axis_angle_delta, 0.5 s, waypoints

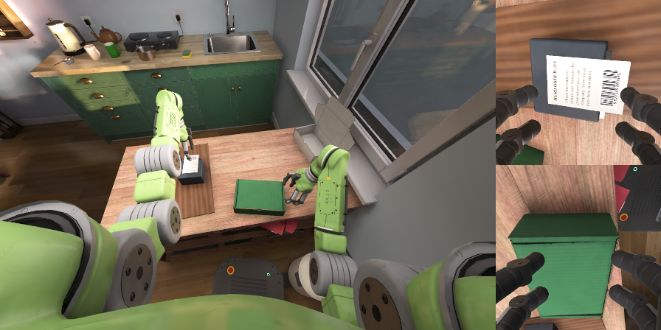R 425 -139 933, -1 34 -94, -100 -4 0, 60, tips 19 -38 146, 18 38 147, -18 38 147, -18 -38 146. L 586 353 940, -23 -5 -97, 95 21 -24, 74, tips 19 45 146, 18 -45 146, -18 -44 146, -18 45 147. Base. Camera 104 7 1576, 57 5 -82, 9 -100 0

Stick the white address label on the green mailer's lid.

right position: 0.1 0.0 0.0; gripper: 6.0; thumb: 0.0 0.0 0.0; index: 0.0 0.0 0.0; middle: 0.0 0.0 0.0; ring: 0.0 0.0 0.1
left position: 0.1 0.1 -0.1; gripper: 7.4; thumb: 0.0 0.0 0.0; index: 0.0 0.0 0.0; middle: 0.0 0.0 0.0; ring: 0.0 -0.1 -0.1
base: 0.9 0.2 -0.2
